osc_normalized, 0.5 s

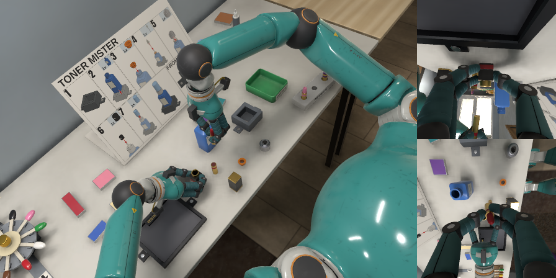R 471 60 947, -1 0 -100, -100 0 1, 4, tips 0 -9 145, 12 12 146, -12 13 147. L 485 142 823, -1 -73 -68, 100 -1 -1, 18, tips 0 17 145, 12 -19 146, -12 -18 146. Base. Camera 53 409 1665, 46 -37 -81, -76 -64 -14

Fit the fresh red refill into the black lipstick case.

[0.090, 0.416, -0.247, 0.004, 0.010, -0.008, 1.00, 0.000, 0.000, 0.000, 0.000, 0.000, 0.000, 0.000, 0.000, 0.000, 0.000, 0.000, 0.000, 0.000, 0.000, 0.000, 0.94, 0.000, 0.000, 0.000, 0.000, 0.000, 0.000, 0.000, 0.000, 0.000, 0.000, 0.000, 0.000]
